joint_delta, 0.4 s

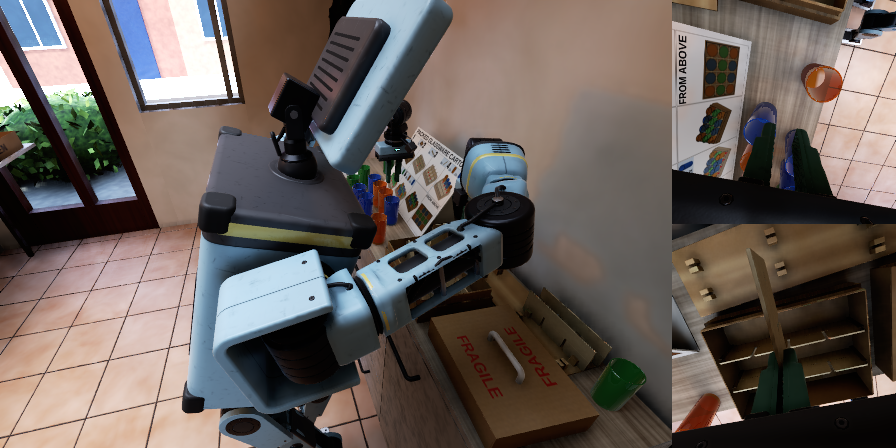R joints 120 -7 -95 60 104 -89 -110, 510 92 190, 0 1 -100, -5 -100 -1, 2. L joints 124 72 -91 115 -79 101 -48, 405 371 217, 0 0 -100, -100 3 0, 18. Torso joints 468. Base. Camera 33 -536 689, 16 82 -56, 98 -21 -3

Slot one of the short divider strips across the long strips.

R514534477646476553598498 L500500500500500500500500 B500500500
